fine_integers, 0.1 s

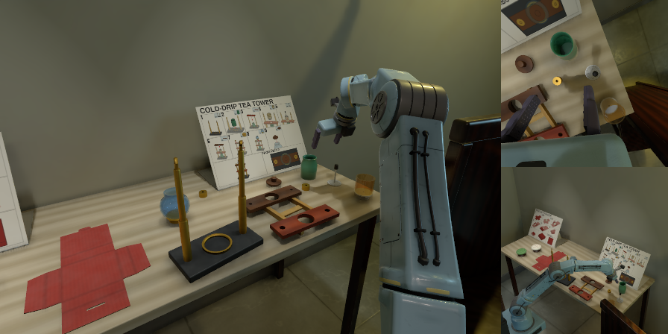R 608 -427 173, 43 -18 -89, -22 -97 9, 72. Camera -17 282 477, 78 -48 -40, -52 -85 -1
60774,-42652,17343,29105,-3005,6850,7199

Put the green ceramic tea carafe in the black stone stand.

64596,-42899,14385,28705,-4694,7931,7200
